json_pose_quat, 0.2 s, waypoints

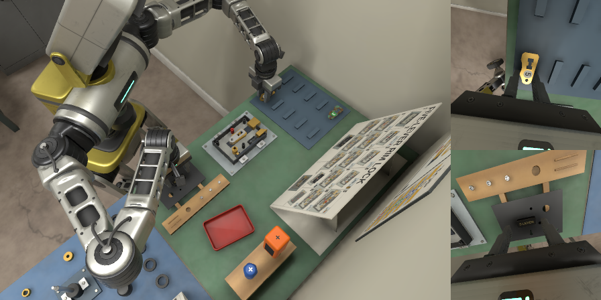R 249 -106 51, 0 0 -100, -49 -87 0, 61. L 416 280 18, 0 0 -100, 83 -55 0, 26. Base. Camera 551 -396 896, -20 43 -88, 95 31 -6
{"right": {"position": [0.249, -0.106, 0.051], "rotation": [0.001, -0.967, 0.255, -0.002], "gripper": 0.061}, "left": {"position": [0.416, 0.280, 0.018], "rotation": [0.001, -0.881, -0.473, 0.001], "gripper": 0.026}, "base": [0.000, 0.000, 0.000]}

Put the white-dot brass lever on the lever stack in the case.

{"right": {"position": [0.248, -0.107, 0.039]}, "left": {"position": [0.415, 0.278, 0.037], "gripper": 0.021}}
